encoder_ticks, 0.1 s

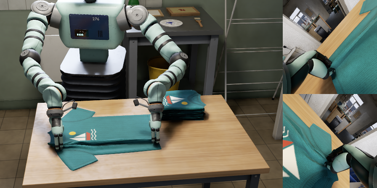R joints 71 15 -54 45 53 -61 55, 674 -34 13, 0 0 -100, 99 17 0, 0, tips 15 36 102, 18 50 105, 4 49 104. L joints 42 50 -35 82 55 -72 63, 605 332 13, 0 0 -100, -98 -17 0, 0, tips 14 -36 102, 17 -48 105, 3 -47 104. Torso joints 238. Base. Camera 2002 331 941, -89 -3 -46, -5 100 2
2856,2214,1437,2563,2654,1352,2669,0,15,36,102,18,50,105,4,49,104,2531,2618,1655,2984,2675,1230,2769,0,14,-36,102,17,-48,105,3,-47,104,238,0,0,2048

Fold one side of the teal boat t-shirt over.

2859,2213,1439,2562,2657,1349,2667,0,18,65,84,16,26,92,4,37,98,2532,2618,1655,2984,2677,1228,2769,0,18,-66,84,16,-24,93,4,-36,98,238,0,0,2048
